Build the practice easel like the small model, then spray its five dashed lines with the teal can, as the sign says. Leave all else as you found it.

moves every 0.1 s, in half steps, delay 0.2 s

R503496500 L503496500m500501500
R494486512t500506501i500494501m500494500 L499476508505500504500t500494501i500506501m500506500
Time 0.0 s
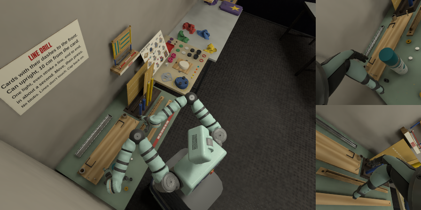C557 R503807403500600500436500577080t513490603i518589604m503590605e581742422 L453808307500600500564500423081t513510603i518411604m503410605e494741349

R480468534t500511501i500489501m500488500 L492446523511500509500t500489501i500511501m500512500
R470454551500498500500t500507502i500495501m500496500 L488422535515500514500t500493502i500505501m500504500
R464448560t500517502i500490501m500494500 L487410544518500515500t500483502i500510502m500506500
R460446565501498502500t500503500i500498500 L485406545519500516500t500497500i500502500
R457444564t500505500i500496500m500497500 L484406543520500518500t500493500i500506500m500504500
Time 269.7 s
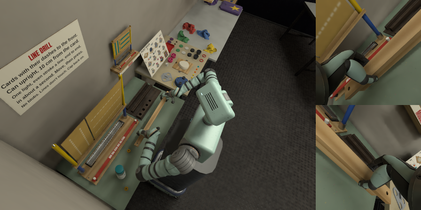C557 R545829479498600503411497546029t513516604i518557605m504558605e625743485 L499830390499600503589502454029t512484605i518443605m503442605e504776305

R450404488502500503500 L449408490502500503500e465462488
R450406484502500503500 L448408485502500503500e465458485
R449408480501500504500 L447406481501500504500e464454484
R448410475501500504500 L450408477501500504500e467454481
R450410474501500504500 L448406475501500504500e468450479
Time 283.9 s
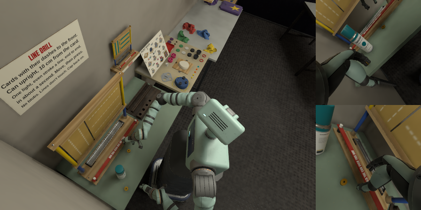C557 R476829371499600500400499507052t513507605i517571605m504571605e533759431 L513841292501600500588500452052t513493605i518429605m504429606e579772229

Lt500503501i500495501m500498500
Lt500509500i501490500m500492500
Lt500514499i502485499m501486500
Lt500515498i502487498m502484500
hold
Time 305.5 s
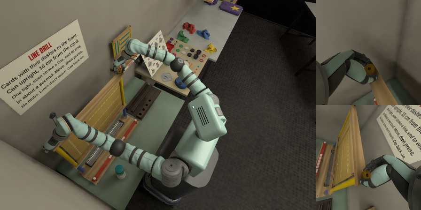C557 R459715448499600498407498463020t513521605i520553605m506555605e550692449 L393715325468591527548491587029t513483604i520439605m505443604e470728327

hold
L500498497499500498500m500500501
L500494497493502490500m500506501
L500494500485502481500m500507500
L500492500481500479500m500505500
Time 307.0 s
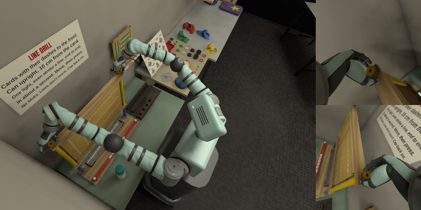C557 R459715448499600498407499463020t513521605i520553605m506555605e550692449 L392715324500600500548500588040t513487604i520435605m505434605e468704324

Lt500495500i500505500m500505500
Lm500505500
Lt500496500i500505500m500505500
Lt500496500i500505500m500505500
hold
Lt500498500i499501500m500501500
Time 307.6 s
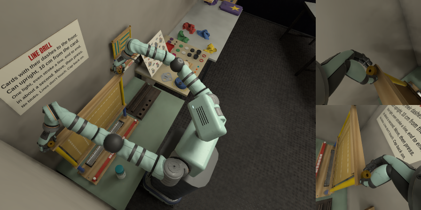C557 R459715448499600498407499463020t513521605i520553605m506555605e550692449 L392715324500600500548500588031t513483604i520440605m505440605e468704324

Lt501493499i499502499m500502499
Rt503520494i498492498 Lt501487497i499505499m500505498
Lt501492498i500503499m500503498
Lt500494499i500501500m500502499
L504498499t500493498i500502499
L506498501t500491498i499503499m500503499
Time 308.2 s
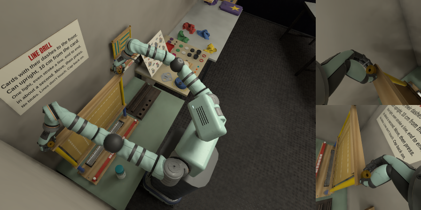C557 R459715448499600498407498463021t514521605i520554605m506555605e550692449 L392715325500600500548500588023t513479604i520444605m505443604e468704324

hold
R504498499500506500500 L506498498502506499500t501489498i499506499m500507499
R502498499502538499500e516480506 L504500499502536499500t501488497m500507498
R502500499503570498500 L504500499500570500500i500507499
R502500499502590499500 L506502498500590500500t500487497m500507498e490586472
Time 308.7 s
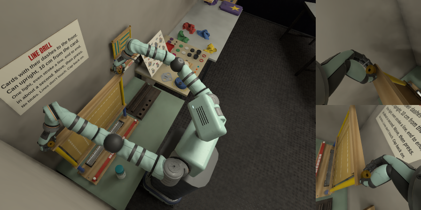C557 R459715448499600499405499469021t514521605i520554605m506555605e550692449 L392715325501600501553499585022t513479604i519444605m505444605e468705324

R500500497502604499500 L503502498500604500500
R499500496500612500500 L500502497500614500500t499489498i499505499m500506499
R499500498500614500500e462450429 L499502498502616499500t499491498i499504499m500504499
R500500500502614499500 L499502498502616499500t499493498i499503499m500503499
R500502500502616499500 L500502500502616499500t499495499i500502499m500502499e485478454
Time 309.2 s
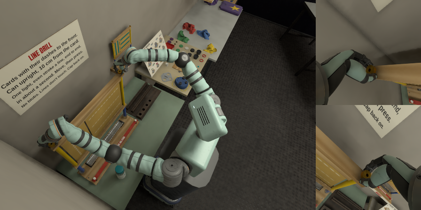C557 R459715448500600499418501557020t514521605i520554605m506555605e553678445 L393715325500600500600500509022t514479604i520445605m506444605e465724318

R500498500502594499500t501511497i499495499m499495498 L500498500503594500500t499497500i500501500m500501500
R500494497502548499500t500501500i500499500m500499500 L500494500503548500500t500499500i500501500m500501500
R503494500500492500500t500499500i500501500m500501500 L504492502500492500500t500501500i500499500m500499500
R508496504500434500500t500498500i500502500m501501500 L508492504500434500500t500501500i500498500m500499500
R512496504500398500500t500499500i500502500m500502500 L512492506500398500500t500502500i500497500m500498500
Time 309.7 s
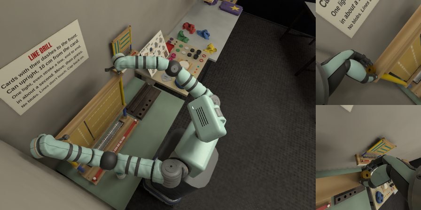C557 R458715448500600500478500598022t514520605i520554606m506556605e539675425 L392715324501600500580500440024t514480605i520445605m506444605e463719309

R511494502498386501500t499498500i500503500m500503500 L512494504498388501500t500502500i500497500m500497500
R507494500498382501500t499494500i500509500m500508500e542540573 L507496500498386501500t500506500i500494500m500494500
R500496497500382500500t499495500m499507500 L500498497500384500500t500504500i500494500
R498498497500390500500t499505499i500498499m499499500 L498500497499390498500t499497500i500501500m500501500
R498498497498404501500t500513498i499491499m499493499 L498498497497406500500t500489498i499506499m500506499
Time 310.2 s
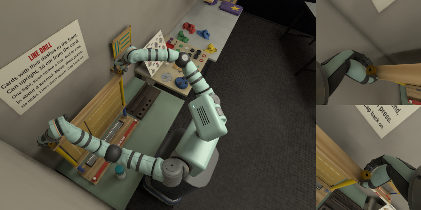C557 R460714448501600500407501537033t514516605i520560606m506562605e554677444 L393714325501600501595499531033t513484605i520439605m506439605e465723317

R500498497498414501500t499507500i500494500m500496500 L499496496498416501500t501482497i499510499m499510498
R503498498498440501500t499500500i499500500m500498500 L505496497498440501500t500496500i500503500m500503500
R505498497498474501500t500505499i500498499m500498499 L509496496498474501500t500497500m500501500
R507498495t501513496i499494498m500494498 Lt501491498i499503499m500504499
Rt501515496 L508498497t502483495i499507498m500508497
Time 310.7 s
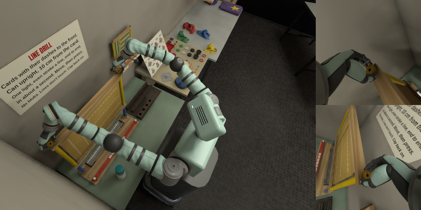C557 R458715448500600500407500464025t513520605i520557605m506559605e549690448 L392714325500600500548500588024t513479604i520443605m505442605e468704324

R506498498500524500500m500494498 L504500499500524500500t502485495i499506498m500507497
R503500500500560500500i499493498m499493498 L503502498500560500500t501486496i499507498m500509497
R502502499500582500500t501513497m499492498e528456502 L503504498500584500500t500487497m499508498e488588476
R503502498500598500500 L503504498500600500500i499506499
R502502496502610499500 L502504496502610499500m500506498
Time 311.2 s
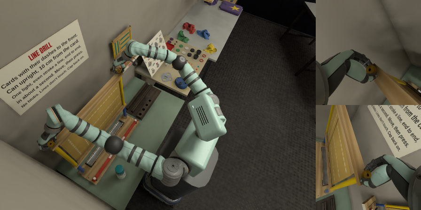C557 R459715448500600500400500492021t513524604i520556605m505559604e552688450 L392715325500600500571500570021t514477604i520444605m506443604e467712325

R499502498502614499500 L499504496502614499500t499487496i500505499
R497504500502614499500t501511497i499495499m500494498 L496504498500616500500t499489497i500504499m500504499e486510449
R497504502502616499500t501509498i500496500m500495499 L497504500500616500500t498490497i500503499
R500502503502608499500t500507499i500498500m500497500 L500502500500608500500t498493499i500502500m500503500
R501498502503566500500t500503500i500499500m500499500 L500498500503568500500t499498500i500501500m500501500
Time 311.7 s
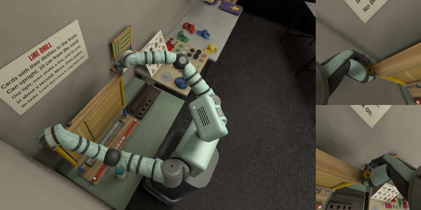C557 R459715448500600499442501582021t513523604i520555604m505558604e549674438 L393715325500600500597500474022t514478604i520444605m505443605e464724314

R503494500503516500500t500500499i500500499m500501500 L501494502502516499500t500501500i499500500m501500500
R505496504500456500500t500499500i500501500e530484533 L505494504500456500500t500501500i500499500m500499500
R508496504499408498500t500499500i500502500m500502500 L510494503498410501500t500502500i500498500m500498500
R511496502500388500500t500498500i500503500m500503500 L511492502498390501500t500502500i500498500m500497500
R510496500498384501500t500494500i500506500m500505500 L508494501500386500500t500505500i500495500m500495500
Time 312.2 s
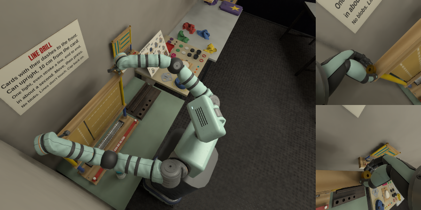C557 R458715448500600500456500590024t513521604i520556605m505559605e543673428 L392715325501600500592499460025t514480604i520442605m506442605e463721310

R504496499498384501500t500494500m500505500 L503496500500386500500t499505500
R499496498498386501500t500503500i500498501m500497500 L499498498499388498500t499496500i500503500m500503500
R499496498498398501500i500496500 L498498497497398500500t499493500i500503500m500503500
R500498497498410501500i500496500 L499498496498412501500t500486497i499507499m500507498
R502498496500426503500t500501500i500499500 L504498495498428501500t499500500i500503500m500503500
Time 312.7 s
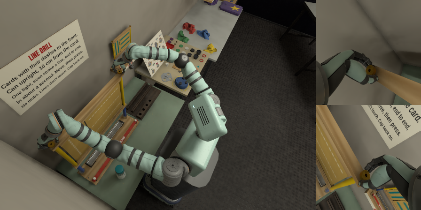C557 R459715448501600500400501506031t513518605i520560605m505562605e554683448 L393714325501600501580498560030t513482605i520440605m505439605e466719321

R504498495500460503500t500506499i499497500 L507496495498460501500t500495499m500503500
R507498495500488500500t500513497i499494499m500496499 L509496496t502489497i499505499m500506498
Rt501515496i499493498m500495498 Lt503481495i499507498m499508497
R504498499500512500500t500511497m500494498e502492499 L506500498500512500500t502485496i499506498
R503500500500546500500t500508498 L504502499500544500500
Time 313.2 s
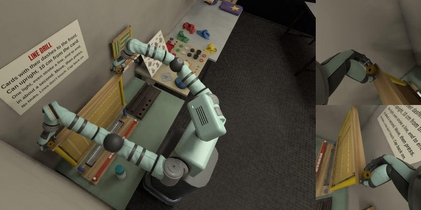C557 R459715448500600500407500463022t513523604i520557605m505559605e549691448 L392715325500600500548500588022t513478604i520443605m506442605e468704324

R503502500500576500500i499495499m500495499 L503502500500574500500t501488497m500507498e491586484
R503502498500594500500 L504504499500594500500t499489497i499505499m500506498
R502502496500604500500t502509498 L502504496500606500500i499504499
R500502497502612499500e478440444 L499502496500614500500t498490498m500504499e487540450
R497502500502616499500t502508498 L498502497502616499500
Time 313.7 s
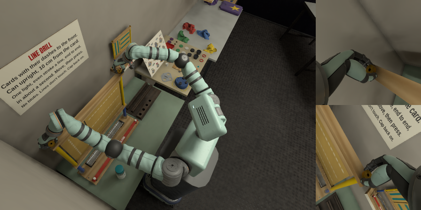C557 R459715448500600499403500522021t512523604i520556605m505559605e555683449 L393715325500600500589500546021t515477604i520444605m505443605e466719322

R497502502502616499500t501507498i500496499 L498502497502616499500
R500502503502614499500t501506498i500497499m500497499 L499502498500616500500t498491498i500503500
R501498502503584500500t500503500i500499500m500499500 L501500502500586500500t499496499i500502500m500502500
R503494500503538500500t500501500i500501500m500501500 L501496502503538500500t500501500i500501500m499500500
R505494504500480500500t500499500i499502500m500501500 L504494502500480500500i500499500m500499500
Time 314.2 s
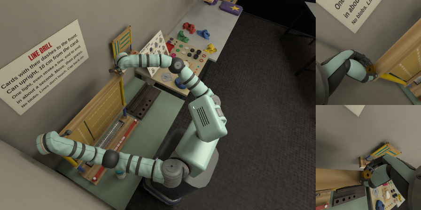C557 R459715448500600499471501596022t513522604i520555605m505558605e543674429 L393715325500600500584500446022t515478604i520443605m505443605e463722311

R508496504499424498500i499502500m500502500e551482562 L507494503500424500500t500502500i500498500m500498500
R511496502500394500500t500499500i500503500m500503500e564494585 L510494503500394500500t500502500i500497500m500497500
R510494500498384501500t499497500i500504500m500504500e557522585 L510494503500388500500t500503500i499497500m500496500
R506494498498382501500t499494500i500506500m500505500e540546575 L506496501498386501500t499505500i500495500m500495500
R500496497500384503500t499498500i500502500m500501500 L502498499497386500500t498501500i500499500m501499500
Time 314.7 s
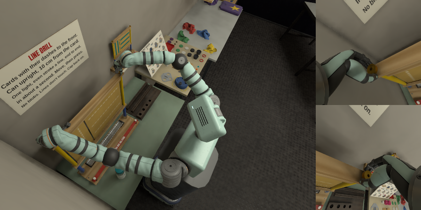C557 R459715448501600500429501570027t514520604i520558605m505561605e549673436 L392715325501600501600499493028t515481605i520441605m504440605e464724314

R499496498500392503500t500504500i500496500m500495500 L499498498500394500500t498498500m501500500
R500498500498406501500t500505500i500496500m500495500 L500498497498408501500t499492499i500504500m501503500
R500498497498416501500i500496500m500495500 L502498496497418500500t499497500i500502500
R502498496500444503500i500500501m500499500 L504496495497446500500t500497500i500504500m500505500
Rt500508498i500497499m500497499 L507496495t501496499i500502499m500502499
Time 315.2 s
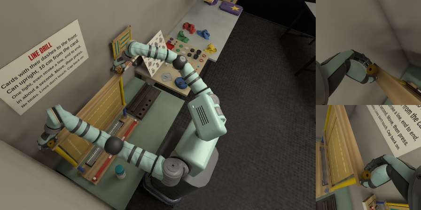C557 R459715448501600500402501480026t513521604i520558605m505560605e553687449 L392715325501600501561499579028t513480604i520440605m505439605e467713324

Rt501515496i499494499m500494498 L509496496501498502500t501488497i499506499m500505499
R508498497500502500500t501515496i499494498 L508498497501502502500t502484496i499507499m500506498
R504498499500530500500i499494499m500493498 L504500499500530500500t501485496i499507499
R503500500502566499500t500512497e527466508 L504502499500566500500t501485496i499508498m500507498e490584490
R504502499502588499500m499492498 L504504499500588500500
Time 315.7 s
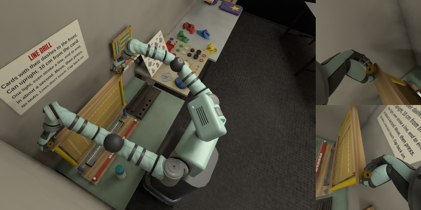C557 R459715448500600500406500467021t513524604i520557605m506559605e550691448 L392715325500600500551500586022t513477604i520442605m505442605e468704324

R503502498500602500500t501511497m499493498 L503504498500602500500t500486496
R500502497500610500500t501510498i500496499m500494499 L502502496502612499500t500487497i500506499m500505499e488548452
R498502497500614500500t501508498i500497499m500495499 L499504496502616499500t499488497i500505499
R497502500502616499500t501507498m500496499 L496504498500616500500t499489497m500504499
R498502504502616499500t502506499i499498500 L497502500500616500500t499491498i499504499m500504499
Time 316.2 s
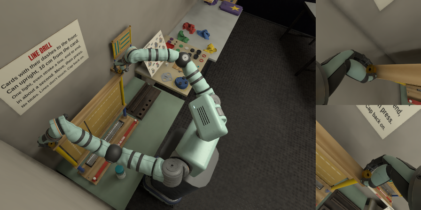C557 R460715448500600499416501554021t512523604i520556605m505559605e554677445 L393715325500600500599500513022t514477604i520443605m506442605e465723318

R500500503503602500500i499499500 L500502500502602499500t499492498m500503499
R503500500503558500500i499498500 L501502502503558500500t498493498
Li500504499
R507498503i500498500m500497499 Lt498492498
Rt501505499i500499500 Lt499489498i499505499m500504499
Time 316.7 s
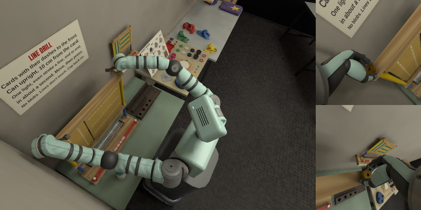C557 R458716448500600500480500598022t513523604i520556605m505558605e540675425 L392715325500600501579501438022t513477604i520442605m506442605e463720309

Rt500505499 Lt500488497m500505499
Rt500504499m500498499
Rt500503500i500499500m500499500 L502498499t500492498i500503499m500504499
R503496500t500501500i500499500 L502496499499500498500t500499500i500501500m500501500
R504494502499486498500t500499500i500501500m500501500e507496503 L502494499497486500500t500501500i500499500m500499500
